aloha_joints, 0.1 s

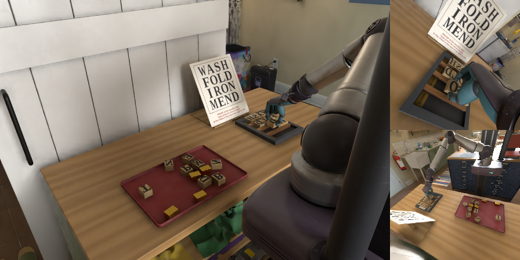R joints 78 66 40 79 5 20 -69, 512 -418 51, 9 0 -100, 100 -2 9, 19, tips 15 23 124, 14 69 125, 7 45 62, -10 43 56, -22 42 51. Torso joints 748. Base. Camera -162 501 636, 70 -52 -49, -62 -79 -3
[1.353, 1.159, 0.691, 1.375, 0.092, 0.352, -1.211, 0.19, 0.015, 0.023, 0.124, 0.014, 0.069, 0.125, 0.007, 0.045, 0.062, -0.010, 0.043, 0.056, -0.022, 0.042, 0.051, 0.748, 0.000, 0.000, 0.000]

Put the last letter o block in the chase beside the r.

[1.381, 1.192, 0.720, 1.384, 0.090, 0.326, -1.244, 0.03, 0.016, 0.038, 0.120, 0.016, 0.054, 0.121, 0.007, 0.044, 0.063, -0.010, 0.043, 0.056, -0.022, 0.042, 0.051, 0.748, 0.000, 0.000, 0.000]
